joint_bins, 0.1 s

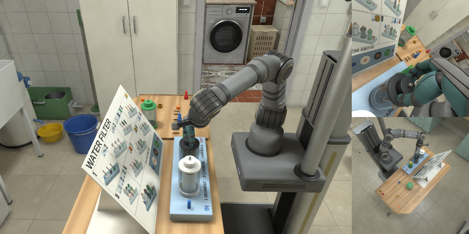R joints -67 19 -25 81 -24 100 120, 381 212 164, 0 0 -100, 20 -98 0, 34, tips 12 16 104, 20 63 105, 5 62 105. Torso joints 458. Base. Camera 408 883 684, 2 -84 -55, -100 -2 0

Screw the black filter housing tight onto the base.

126 112 132 146 116 107 105 121 128 127 128 128 129 128 128 129 128 128 128 128 128
